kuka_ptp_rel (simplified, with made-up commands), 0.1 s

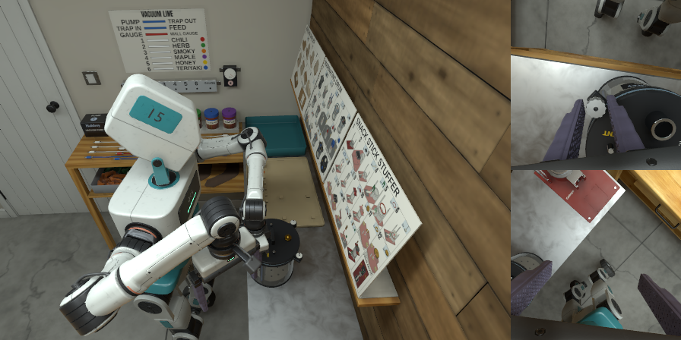R joints 162 50 -126 88 -49 115 -101, 359 -338 1294, 0 0 -100, -72 -70 0, 128. L joints 114 -5 -99 82 -65 83 112, 384 -99 1052, 0 0 -100, -47 88 0, 33. Torso joints 394. Base. Camera 481 -702 1997, -11 75 -66, 99 15 -1

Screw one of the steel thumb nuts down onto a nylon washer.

L: PTP_REL {A1 0.01, A2 0.05, A3 0.08, A4 0.08, A5 0.03, A6 -0.02, A7 0.23}
L: GRIP(20.4)
